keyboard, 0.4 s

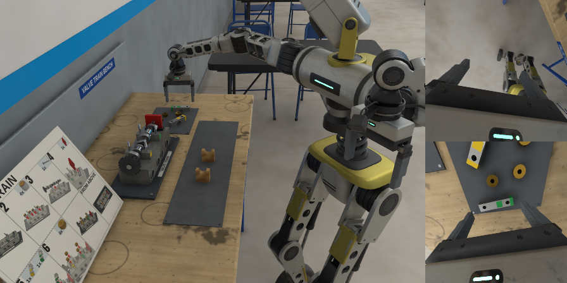R -169 688 1563, 0 100 0, -100 0 4, 102. L 309 453 654, 0 100 0, -46 0 89, 110. Base. Camera 745, -2 50 86, 100 4 0

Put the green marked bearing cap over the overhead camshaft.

R> f4
